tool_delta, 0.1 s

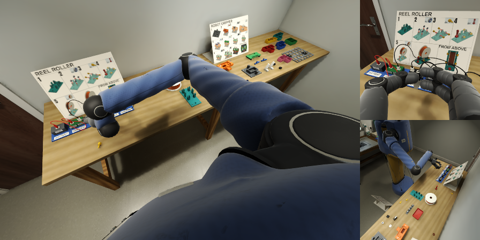R -451 570 456, -63 42 66, 73 4 68, 1, tips 0 -14 159, 15 8 159, -15 11 161. Base. Camera 1555, 0 82 57, 100 0 0

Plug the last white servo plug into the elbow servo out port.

R501499507496505500499t500504498i500499500m500497499 B500500500
